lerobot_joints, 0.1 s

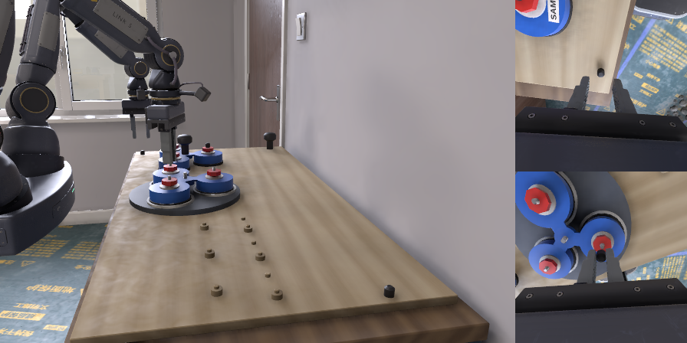R joints -36 29 -20 103 -12 55 44, 430 -105 130, 0 0 -100, -34 -94 0, 14. L joints 26 11 -9 112 -20 48 -109, 330 430 86, 0 -1 -100, -100 -7 0, 35. Torso joints 518. Base. Camera 448 -1061 358, 18 95 -27, 98 -19 0
{"right_j1.pos": -35.5, "right_j2.pos": 29.1, "right_j3.pos": -19.9, "right_j4.pos": 103.4, "right_j5.pos": -11.7, "right_j6.pos": 55.4, "right_j7.pos": 44.2, "right_grip.pos": 13, "left_j1.pos": 26.4, "left_j2.pos": 10.8, "left_j3.pos": -8.9, "left_j4.pos": 111.9, "left_j5.pos": -19.7, "left_j6.pos": 47.6, "left_j7.pos": -108.7, "left_grip.pos": 31, "t1.pos": 518.1, "forward.pos": 0.0, "left.pos": 0.0, "turn_left.pos": 0.0}

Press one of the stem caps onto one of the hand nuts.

{"right_j1.pos": -35.5, "right_j2.pos": 29.2, "right_j3.pos": -19.9, "right_j4.pos": 103.2, "right_j5.pos": -11.6, "right_j6.pos": 55.7, "right_j7.pos": 44.3, "right_grip.pos": 0, "left_j1.pos": 27.4, "left_j2.pos": 12.3, "left_j3.pos": -9.6, "left_j4.pos": 112.3, "left_j5.pos": -19.9, "left_j6.pos": 45.0, "left_j7.pos": -108.6, "left_grip.pos": 31, "t1.pos": 518.1, "forward.pos": 0.0, "left.pos": 0.0, "turn_left.pos": 0.0}
